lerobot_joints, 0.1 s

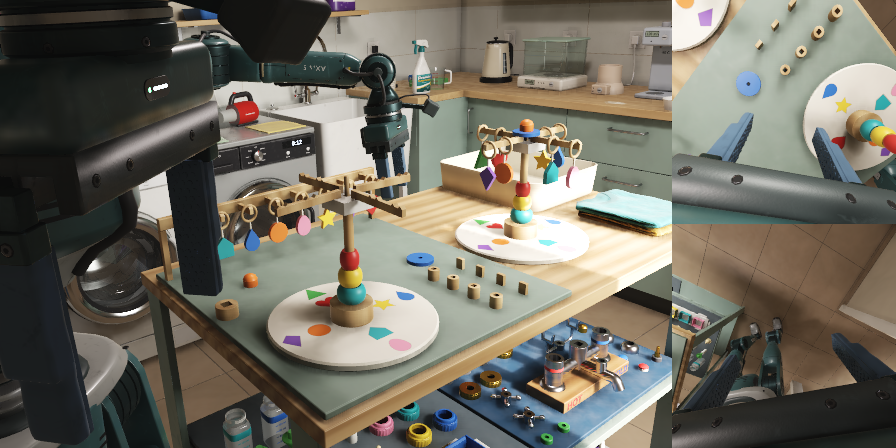R joints 123 66 -92 120 -64 107 -122, 339 -271 1237, 0 0 -100, 0 -100 0, 110. L joints 79 102 -85 93 -85 77 -20, 321 600 1046, 13 -3 -99, -17 -98 1, 72. Torso joints 496. Base. Camera 488 -490 1372, -23 91 -34, 97 23 -5
{"right_j1.pos": 123.2, "right_j2.pos": 65.7, "right_j3.pos": -92.5, "right_j4.pos": 120.0, "right_j5.pos": -63.6, "right_j6.pos": 106.7, "right_j7.pos": -122.0, "right_grip.pos": 100, "left_j1.pos": 79.1, "left_j2.pos": 102.4, "left_j3.pos": -85.0, "left_j4.pos": 92.7, "left_j5.pos": -85.0, "left_j6.pos": 77.3, "left_j7.pos": -20.2, "left_grip.pos": 66, "t1.pos": 496.0, "forward.pos": 0.0, "left.pos": 0.0, "turn_left.pos": 0.0}

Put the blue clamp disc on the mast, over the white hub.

{"right_j1.pos": 123.2, "right_j2.pos": 65.6, "right_j3.pos": -92.5, "right_j4.pos": 119.9, "right_j5.pos": -63.6, "right_j6.pos": 106.7, "right_j7.pos": -122.0, "right_grip.pos": 100, "left_j1.pos": 75.8, "left_j2.pos": 97.7, "left_j3.pos": -90.4, "left_j4.pos": 82.0, "left_j5.pos": -82.8, "left_j6.pos": 66.5, "left_j7.pos": -18.9, "left_grip.pos": 66, "t1.pos": 496.0, "forward.pos": -0.2, "left.pos": 0.1, "turn_left.pos": 0.0}
